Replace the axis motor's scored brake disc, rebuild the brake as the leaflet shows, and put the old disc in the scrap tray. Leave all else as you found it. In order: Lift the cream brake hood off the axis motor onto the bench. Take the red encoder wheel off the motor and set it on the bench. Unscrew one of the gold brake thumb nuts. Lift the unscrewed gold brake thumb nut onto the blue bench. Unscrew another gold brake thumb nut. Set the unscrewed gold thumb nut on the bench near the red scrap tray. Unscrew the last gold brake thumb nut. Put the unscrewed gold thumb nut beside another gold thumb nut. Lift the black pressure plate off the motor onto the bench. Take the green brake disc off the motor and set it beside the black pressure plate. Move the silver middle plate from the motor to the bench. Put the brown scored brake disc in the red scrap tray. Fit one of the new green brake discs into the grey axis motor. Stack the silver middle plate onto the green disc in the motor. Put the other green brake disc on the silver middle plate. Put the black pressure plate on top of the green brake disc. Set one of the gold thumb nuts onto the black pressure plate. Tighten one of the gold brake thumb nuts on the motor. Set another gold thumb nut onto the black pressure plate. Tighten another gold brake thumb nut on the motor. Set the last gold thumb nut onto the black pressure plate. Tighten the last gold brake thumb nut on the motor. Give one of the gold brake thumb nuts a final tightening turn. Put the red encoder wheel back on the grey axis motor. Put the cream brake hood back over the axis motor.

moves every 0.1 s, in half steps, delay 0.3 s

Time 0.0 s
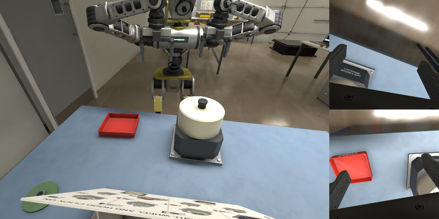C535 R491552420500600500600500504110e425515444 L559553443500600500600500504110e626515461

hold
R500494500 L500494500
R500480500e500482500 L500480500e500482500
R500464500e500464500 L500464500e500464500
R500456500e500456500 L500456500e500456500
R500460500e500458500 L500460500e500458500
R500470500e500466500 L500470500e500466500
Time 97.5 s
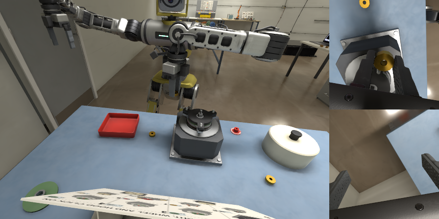C535 R381544440500600500590500456110e383521505 L508573384500600500557500582028e579526378

L459590524498532501500
L469598518498526501500
L480604510501518502500
L490604507501510502500
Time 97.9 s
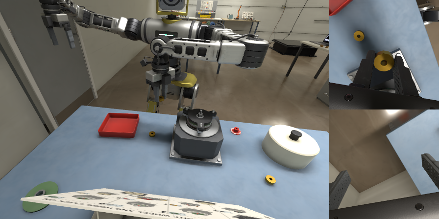C535 R381544440500600500590500456110e383520505 L495587392500600500578500563028e565531375

L495590503
L498570501e492530505
L500552500
L500538500
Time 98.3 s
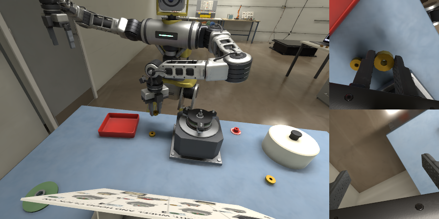C535 R381544440500600500590500456110e383520505 L490610395500600501586500551028e559543375

L502520499
hold
L500500500
hold
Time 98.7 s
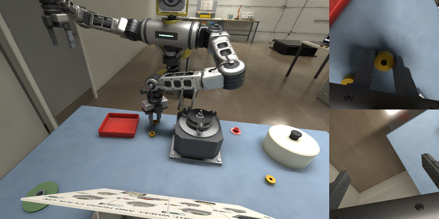C535 R381544440500600500590500456110e383521505 L490622395500600500586500551028e557549377

L500500500500500500516
hold
hold
hold
hold
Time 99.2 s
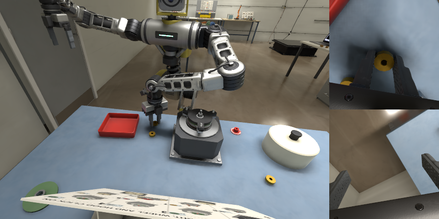C535 R381544440500600500590500456110e383521505 L490623395499600500586500551034e557550377

hold
L500464500
L500426500
L502402499500502500500
L507394496500504500540e512440492
L515392490499510498540
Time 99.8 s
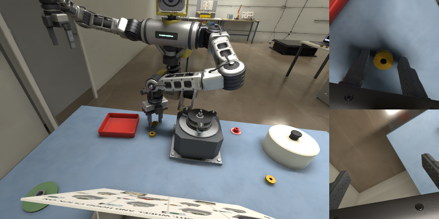C535 R381544439500600500590500456110e383521505 L490620395499600500586500551044e558548376

L526396485501516497540
L540402477502524499526
L549408468500530500500
L563422461500532500500
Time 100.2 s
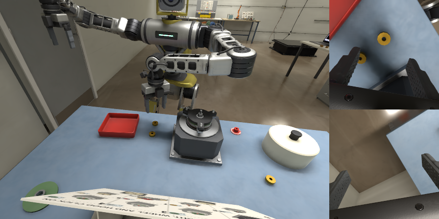C535 R381544440500600500590500456110e383520505 L491600394499600500587501549072e561536375

L573438455500532500500
L582460447500534500500
L589480442499534498500
L593494442501532497500e582504538
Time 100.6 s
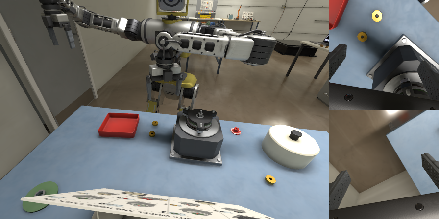C535 R381544440500600500590500456110e383520505 L502578387499600500596501528110e574527376

L593502442501532497500e577506541
L582522449500528500500e564510540
L565544460500524500500
L537554476499514498500
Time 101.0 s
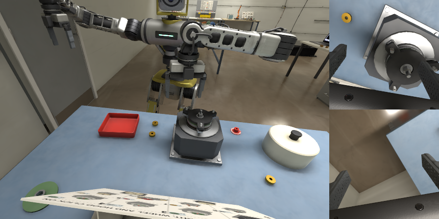C535 R381544440500600500590500456110e383520505 L518572377499600500600501507110e592526383

L511556491
L499550498
L498538501
L501520502
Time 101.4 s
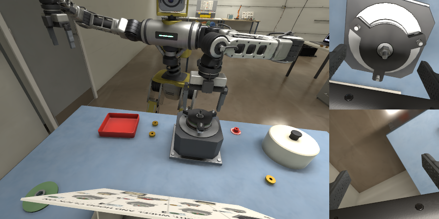C535 R381544440500600500590500456110e383521505 L535580366499600501599501487110e603530390

L500506500
hold
hold
L498500501
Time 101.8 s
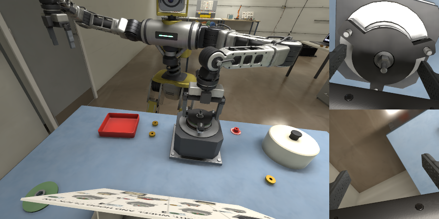C535 R381544440500600500590500456110e383521505 L535588366500600500599500487110e603533390

L498502501
hold
hold
L500500500500500500470
hold
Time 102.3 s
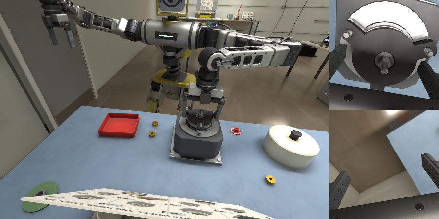C535 R381544440500600500590500456110e383521505 L534588366500600500599500487110e603533389

hold
hold
hold
hold
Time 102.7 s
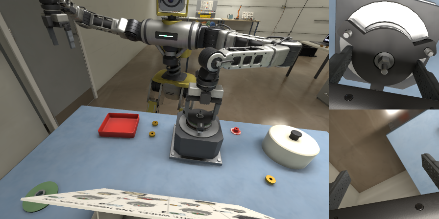C535 R381544440500600500590500456110e383521505 L534588366500600500599500487091e603533389

L500484500
L500466500
L499448498
L500440500
L500440500
L500446500
L500464500
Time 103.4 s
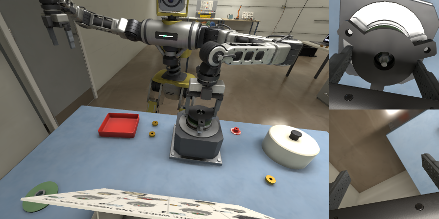C535 R381544439500600500590500456110e383521505 L535584366500600500599500487091e603531389

hold
hold
hold
L532498494500498500500
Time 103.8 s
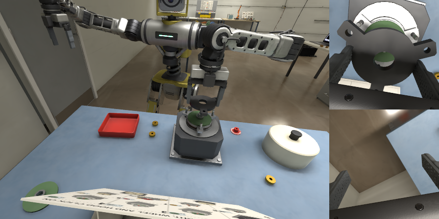C535 R381544439500600500590500456110e383521505 L535572366500600500599500487091e602528389

L568498487500494500500
L593498482500492500500e559500555
L601500480500492500500
L605502477500492500500
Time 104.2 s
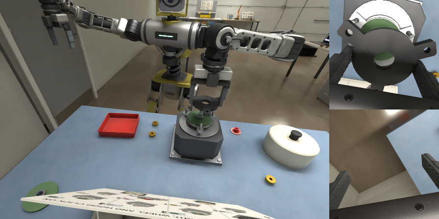C535 R381544439500600500590500456110e383521505 L539572365500600500599500488091e604528390

L603510479500492500500
L597524480499490498500
L586544482499490498500
L567568485500492500500
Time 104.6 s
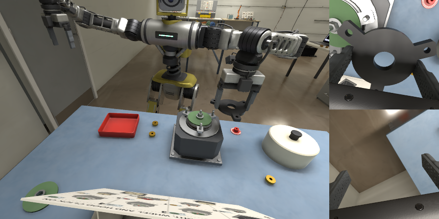C535 R381544439500600500590500456110e383521505 L561573360499600500600501494091e616529402

L548586490500492500500
L532596494499492498500
L519600497
L511602498500498500500
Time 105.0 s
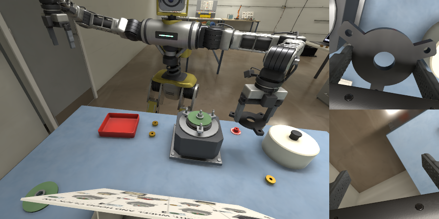C535 R381544439500600500590500456110e383521505 L578586356499600500600501500091e623532412

L504598500
L498582501
L498564501
L497546499
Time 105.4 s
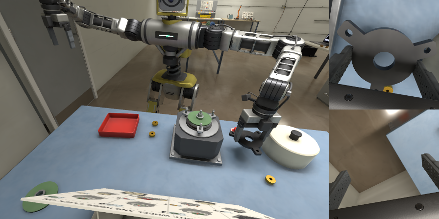C535 R381544439500600500590500456110e383521505 L582609355500600500600500504091e623534412

L498532501e492500484
L498516501e493498490
hold
hold
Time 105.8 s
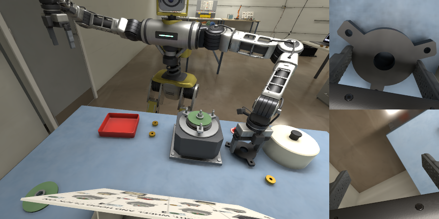C535 R381544439500600500590500456110e383521505 L582623355500600500600500504091e620537409

hold
L498502501500500500519
hold
hold
hold
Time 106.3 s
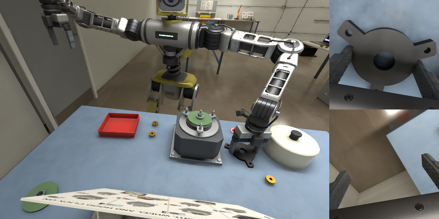C535 R381544439500600500590500456110e383521505 L582624355500600500600500504091e620537408

hold
hold
L503464501
L503426501
L500402500
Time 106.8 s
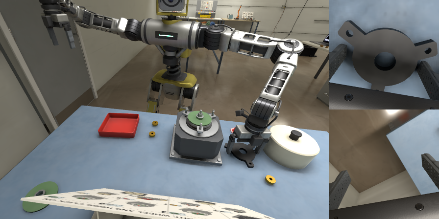C535 R381544440500600500590500456110e383521505 L582624355500600500600500504110e620537407

L497396499501500502460
L491392501501500502460
L483392504500500500460
L468396506502500499474
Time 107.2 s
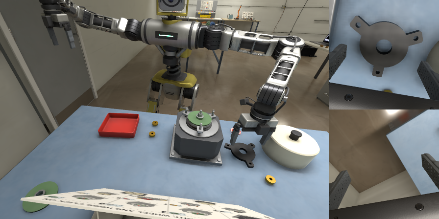C535 R381544440500600500590500456110e383521505 L582611355500600499600500504110e622534411

L456402509
L437416513
L420434516
L403460520
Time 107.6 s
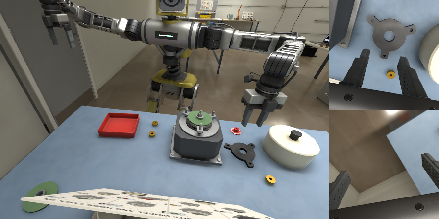C535 R381544440500600500590500456110e383521505 L579587356500600500600500504044e623532413

L395480523e458484446
L393494522
L394502521
L406522520
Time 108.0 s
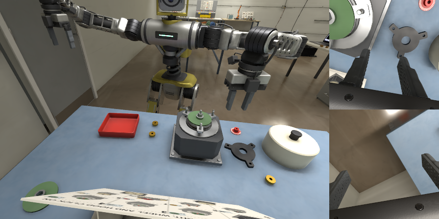C535 R381544440500600500590500456110e383521505 L559573360500600500600500504044e617530404

L426542515
L458556508
L488556503
L500548500
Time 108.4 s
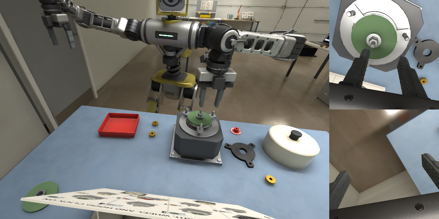C535 R381544440500600500590500456110e383520505 L540574365500600500600500504044e606528392

L502538499
L500522500
hold
hold
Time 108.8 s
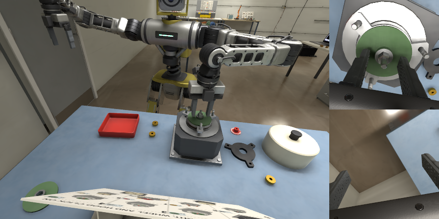C535 R381544440500600500590500456110e383520505 L535586366500600500600500504044e603532389

hold
L500500500500500500472
hold
hold
hold
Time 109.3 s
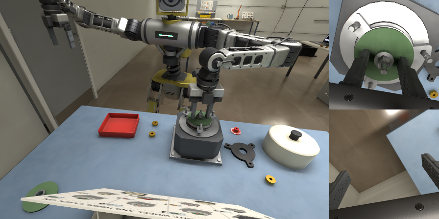C535 R381544440500600500590500456110e383520505 L535588366500600500600500504044e603533390

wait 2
L500482500
L500462500
L500450500
L500446500
